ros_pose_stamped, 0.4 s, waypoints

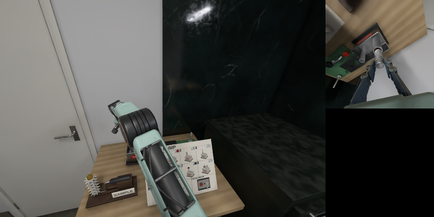R 736 183 228, 37 -16 -91, 39 92 0, 30. Base. Camera 10 115 754, 88 -20 -43, -22 -98 0
pose: {position: {x: 0.7362, y: 0.1828, z: 0.2283}, orientation: {x: 0.197, y: 0.958, z: -0.041, w: 0.204}}
gripper: {position: 0.0299}
base: {forward: 0.0000, left: 0.0000, turn_left: 0.000}

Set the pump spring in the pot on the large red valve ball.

pose: {position: {x: 0.7361, y: 0.1819, z: 0.1919}, orientation: {x: 0.198, y: 0.959, z: -0.039, w: 0.201}}
gripper: {position: 0.0261}
base: {forward: -0.0001, left: 0.0000, turn_left: 0.000}
